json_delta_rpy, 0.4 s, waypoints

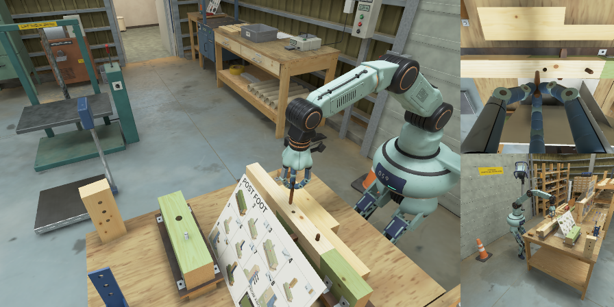R 621 38 251, 0 -1 -100, 49 87 -1, 6, tips 0 -11 146, 9 5 146, -10 5 146. Base. Camera 1062 554 845, -32 -75 -58, -91 41 -2

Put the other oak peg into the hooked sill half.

{"arm": {"position": {"x": 0.2, "y": 20.9, "z": -12.3}, "rotation": {"roll": 0.0, "pitch": -0.5, "yaw": 0.0}, "grip": 0.02, "thumb": {"thumb_x": 0.0, "thumb_y": 14.8, "thumb_z": -8.1}, "index": {"index_x": -20.1, "index_y": -11.3, "index_z": -14.0}, "middle": {"middle_x": 19.9, "middle_y": -10.5, "middle_z": -13.0}}, "base": {"forward": -0.1, "left": -0.1, "turn_left": 0.0}}
